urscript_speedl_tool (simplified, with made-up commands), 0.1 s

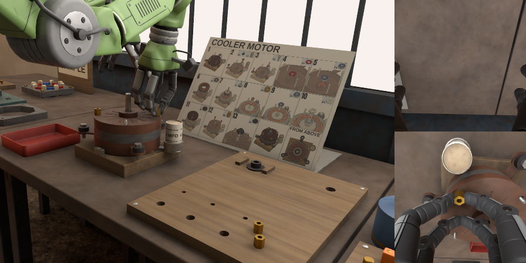R -93 206 821, -15 98 9, -52 0 -85, 7, tips 18 -12 146, 18 11 146, -18 6 145, -18 -5 145. L -207 182 1110, 0 100 0, -79 0 62, 126, tips 19 86 139, 18 -86 139, -18 -86 139, -18 87 139. Base. Camera 307, 2 30 95, 100 -6 0

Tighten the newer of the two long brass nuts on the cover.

right: speedl(in_tool([0.004, -0.031, -0.001, 0.35, 0.00, 2.04]), a=5)
right: rq_move(255)
right: set_thumb([0.000, 0.000, 0.000])
right: set_index([0.000, 0.000, 0.000])
right: set_middle([0.000, 0.000, 0.000])
right: set_ring([0.000, 0.000, 0.000])
left: speedl(in_tool([0.000, 0.000, 0.000, 0.00, 0.00, 0.00]), a=5)
left: rq_move(0)
left: set_thumb([0.000, 0.000, 0.000])
left: set_index([0.000, 0.000, 0.000])
left: set_middle([0.000, 0.000, 0.000])
left: set_ring([0.000, 0.000, 0.000])
set_base([0.000, 0.000, 0.00])
